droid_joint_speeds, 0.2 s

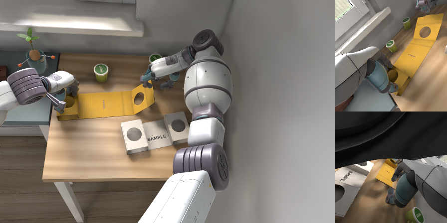R joints 59 15 -35 45 85 -99 -99, 736 -101 93, -9 21 -97, -42 88 23, 14, tips 24 34 134, 26 82 135, 9 54 93. L joints 24 39 -37 114 18 -74 44, 588 178 59, -1 0 -100, -100 4 1, 62, tips 21 -17 154, 30 -99 154, 6 -99 154. Torso joints 569. Base. Camera 74 -228 1051, 52 5 -86, 29 -95 12

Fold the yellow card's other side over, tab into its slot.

[-0.03, -0.05, 0.00, -0.13, -0.03, 0.07, -0.11, 0.93, -0.002, 0.024, -0.001, 0.003, -0.025, 0.003, 0.000, 0.000, 0.000, 0.00, 0.00, 0.00, 0.01, 0.00, 0.00, 0.00, 0.48, 0.000, 0.000, 0.000, 0.000, 0.000, 0.000, 0.000, 0.000, 0.000, 0.000, 0.000, 0.000, 0.00]
